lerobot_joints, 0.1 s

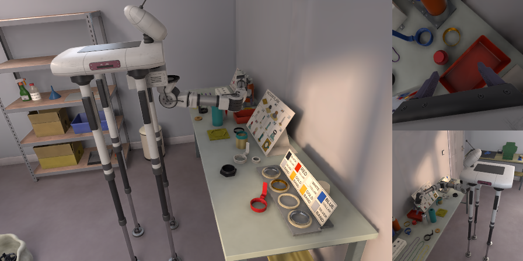R joints 16 81 -86 90 74 -68 18, 775 360 932, 22 39 -89, 84 -54 -2, 92. Torso joints 688. Base. Camera 257 -1408 1669, 7 88 -46, 99 -12 -8
{"j1.pos": 15.8, "j2.pos": 81.1, "j3.pos": -86.4, "j4.pos": 90.4, "j5.pos": 74.3, "j6.pos": -67.7, "j7.pos": 18.1, "grip.pos": 83, "t1.pos": 687.8, "forward.pos": 0.0, "left.pos": 0.0, "turn_left.pos": 0.0}

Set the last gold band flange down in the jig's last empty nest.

{"j1.pos": 6.6, "j2.pos": 81.1, "j3.pos": -85.9, "j4.pos": 77.7, "j5.pos": 74.8, "j6.pos": -63.8, "j7.pos": 13.1, "grip.pos": 83, "t1.pos": 684.6, "forward.pos": 0.0, "left.pos": -0.2, "turn_left.pos": 0.0}
